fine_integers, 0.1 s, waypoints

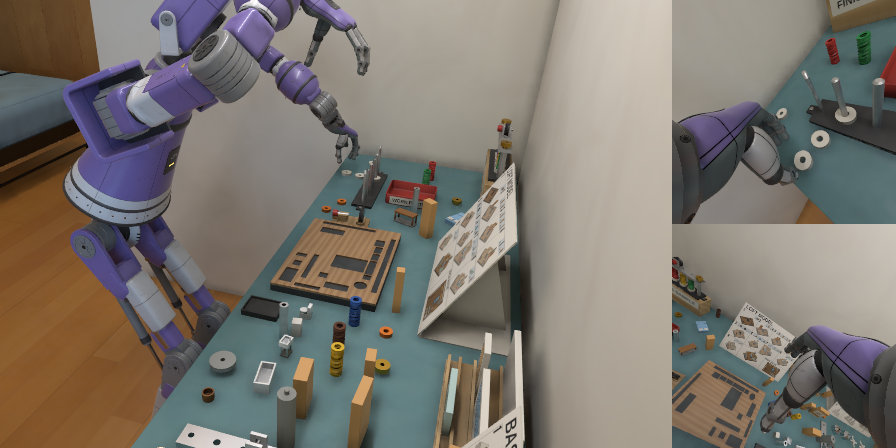R 462 -26 1304, 0 0 -100, 100 0 0, 96, tips 15 -12 123, 21 106 124, 4 106 125, -13 107 122. L 355 584 860, 0 0 -100, -50 -86 0, 45, tips 15 -17 124, 23 -77 125, 6 -77 125, -10 -40 66. Base. Camera 760 -1151 1552, -21 86 -47, 96 27 6
46196,-2602,130420,-22206,-22212,-12,9600,1494,-1204,12306,2111,10564,12424,395,10632,12533,-1255,10667,12163,35524,58408,86031,30298,-8163,70,4482,1512,-1694,12443,2345,-7695,12539,621,-7655,12540,-1010,-4031,6595,0,0,0

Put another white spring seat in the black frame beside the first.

46193,-2589,130477,-22219,-22203,4,9600,1492,-1200,12307,2112,10562,12425,393,10631,12533,-1256,10665,12164,36000,58170,83082,30300,-8232,54,4426,1518,-1666,12446,2346,-7653,12540,620,-7666,12541,-1012,-4030,6605,21,10,-1
